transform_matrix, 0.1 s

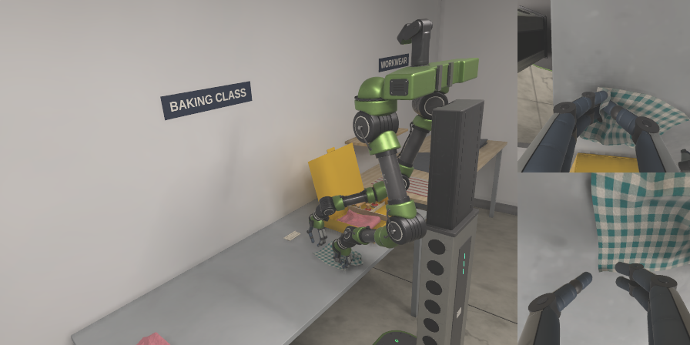R 493 99 72, 0 8 -100, -100 5 0, 32, tips 0 -25 145, 12 24 146, -12 24 147. L 300 130 34, 11 -28 -95, 97 25 4, 0, tips 0 5 145, 12 -3 147, -12 -3 147. Base. Camera -569 1332 1040, 73 -61 -32, -66 -74 -10
right matrix: -0.051 -0.999 0.002 0.493 -0.995 0.051 0.082 0.099 -0.082 0.002 -0.997 0.072; gripper: 0.032; thumb: 0.000 -0.025 0.145; index: 0.012 0.024 0.146; middle: -0.012 0.024 0.147
left matrix: -0.232 0.966 0.112 0.300 0.926 0.255 -0.279 0.130 -0.298 0.039 -0.954 0.034; gripper: 0.000; thumb: 0.000 0.005 0.145; index: 0.012 -0.003 0.147; middle: -0.012 -0.003 0.147
base: 0.000 0.000 0.000

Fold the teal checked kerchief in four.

right matrix: -0.051 -0.999 0.002 0.493 -0.995 0.051 0.082 0.099 -0.082 0.003 -0.997 0.062; index: 0.012 0.024 0.147; middle: -0.012 0.025 0.147
left matrix: -0.233 0.966 0.111 0.300 0.926 0.255 -0.278 0.130 -0.297 0.038 -0.954 0.035; gripper: 0.001; thumb: 0.000 -0.018 0.131; index: 0.012 0.017 0.136; middle: -0.012 0.017 0.136
